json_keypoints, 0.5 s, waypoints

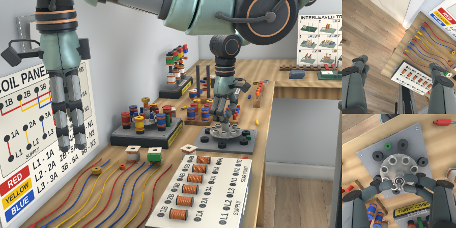R 158 -332 868, 1 1 -100, 76 65 1, 19, tips 0 -20 127, 12 17 129, -12 16 129. L 599 128 1082, 0 0 -100, 0 -100 0, 126, tips 0 75 145, 12 -74 147, -12 -74 147. Base. Camera 573 731 1288, -21 -92 -32, -97 24 -5
{"right": {"points": [157.8, -332.3, 988.4, 143.5, -344.4, 868.3, 173.4, -318.9, 868.6], "thumb": [0.0, -20.3, 126.7], "index": [11.5, 16.5, 129.0], "middle": [-11.5, 15.6, 129.0]}, "left": {"points": [599.2, 128.2, 1201.7, 599.1, 55.3, 1081.6, 598.8, 201.4, 1081.8], "thumb": [0.0, 75.1, 145.4], "index": [11.5, -74.1, 146.5], "middle": [-11.5, -74.1, 146.5]}, "base": [0.0, 0.0, 0.000]}

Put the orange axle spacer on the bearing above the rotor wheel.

{"right": {"points": [157.4, -332.7, 1029.5, 140.7, -346.6, 909.3, 175.4, -317.1, 909.7], "thumb": [0.0, -21.5, 128.6], "index": [11.5, 20.5, 130.0], "middle": [-11.5, 20.6, 130.0]}, "left": {"points": [599.4, 128.7, 1201.1, 599.2, 55.6, 1081.1, 599.0, 201.7, 1081.1]}, "base": [-0.2, -0.2, 0.000]}
